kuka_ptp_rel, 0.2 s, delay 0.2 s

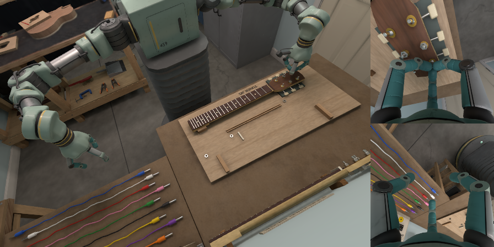R joints 92 77 -85 100 -129 119 52, 420 -483 165, 0 0 -100, -36 93 0, 80, tips 0 -48 147, 42 24 147, -42 24 147. L joints 32 75 -32 107 -141 117 172, 387 476 62, 0 0 -100, -99 -12 0, 4, tips 0 10 132, 8 -5 131, -10 -5 132. Torso joints 396. Base. Camera 825 -177 739, -53 9 -84, 41 90 -16

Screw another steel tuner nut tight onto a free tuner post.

R: PTP_REL {A1 0.01, A2 0.07, A3 0.01, A4 0.06, A5 0.01, A6 -0.01, A7 0.00}
R: GRIP(79.8)
L: PTP_REL {A1 -0.33, A2 0.16, A3 0.18, A4 0.56, A5 0.14, A6 -0.14, A7 0.51}
L: GRIP(2.0)
